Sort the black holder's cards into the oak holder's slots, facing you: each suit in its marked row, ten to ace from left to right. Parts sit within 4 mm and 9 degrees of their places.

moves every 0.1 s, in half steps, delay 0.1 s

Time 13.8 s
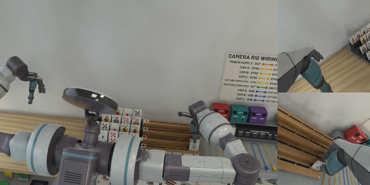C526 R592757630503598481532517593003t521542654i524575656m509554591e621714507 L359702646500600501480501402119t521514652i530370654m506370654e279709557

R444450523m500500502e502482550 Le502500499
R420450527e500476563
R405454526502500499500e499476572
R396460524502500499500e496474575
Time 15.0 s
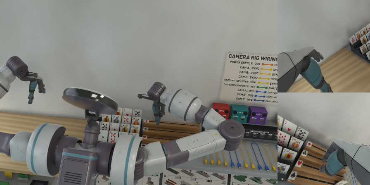C526 R534736644505599487533510594003t521541654i524575655m509554593e615699553 L359702646500600501480501402119t521514652i530370654m506370654e279709557

R386500513e453472598
R388506512504502499500e446476603
R389514508504502499500e441476600
R391526503504500501500e436482593
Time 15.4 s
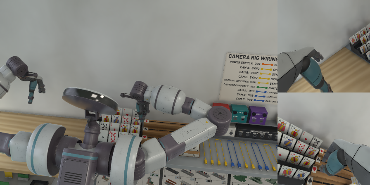C526 R511737647505599491534507594003t521541654i524575655m509554593e605692574 L359702646500600501480501402119t521514652i530370654m506370654e279709558

R398538498
R411554492502500499500
R435562488
R455564486
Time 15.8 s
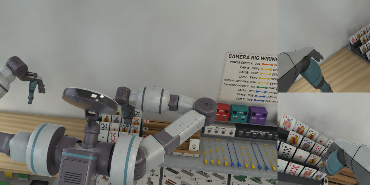C526 R490746646506600493534505594003t521541654i524575655m509554593e592690592 L359702646500600501480501402119t521514652i530370654m506370654e279709557

R476556485
R489546485
R499532490
R500520494
